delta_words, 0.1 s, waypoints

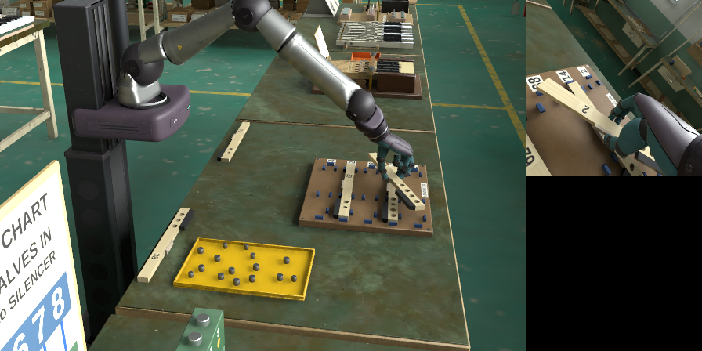R 341 733 1570, -1 100 1, 98 1 21, 24, tips 15 27 124, 24 65 125, 7 65 125, -10 42 56, -22 42 51. Base. Camera 1621, 0 42 91, 100 0 0

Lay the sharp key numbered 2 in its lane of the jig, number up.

R right 47 down 1 near 18 tipnear 1 cw 17 close 15t502522493i499488496m499489496r500499501l501498502 B501500500
